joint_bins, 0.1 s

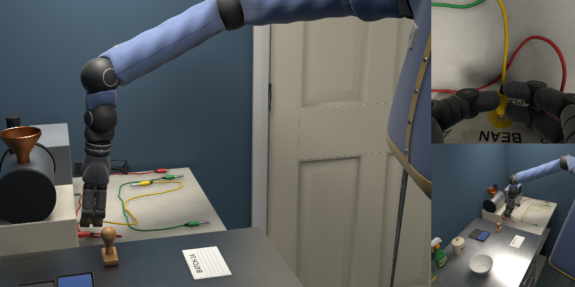R joints 80 46 -100 91 -65 -12 29, 827 -310 49, 16 4 -99, -27 96 0, 3, tips 0 -15 160, 15 9 161, -15 13 162. Torso joints 849. Base. Camera 486 1128 710, 2 -95 -31, -100 -2 -1

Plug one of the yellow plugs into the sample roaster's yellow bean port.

128 127 128 127 128 128 128 0 128 128 128 128 128 128 128 128 128 128 128 128 128
